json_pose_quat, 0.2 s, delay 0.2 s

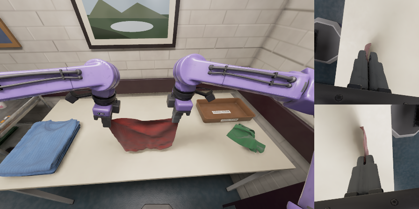R 424 -74 339, 0 7 -100, -100 -7 0, 2. L 406 194 337, -2 23 -97, 100 7 0, 6. Base. Head 0 43. Camera 134 -1 691, 73 0 -68, 0 -100 0
{"right": {"position": [0.424, -0.074, 0.339], "rotation": [0.026, -0.731, 0.682, 0.027], "gripper": 0.002}, "left": {"position": [0.406, 0.194, 0.337], "rotation": [0.084, -0.677, -0.728, -0.077], "gripper": 0.006}, "base": [0.000, 0.000, 0.000], "head": [0.001, 0.752]}

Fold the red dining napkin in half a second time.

{"right": {"position": [0.430, -0.075, 0.285], "rotation": [0.023, -0.731, 0.682, 0.017], "gripper": 0.000}, "left": {"position": [0.412, 0.197, 0.284], "rotation": [0.060, -0.678, -0.730, -0.060], "gripper": 0.000}, "head": [-0.002, 0.753]}
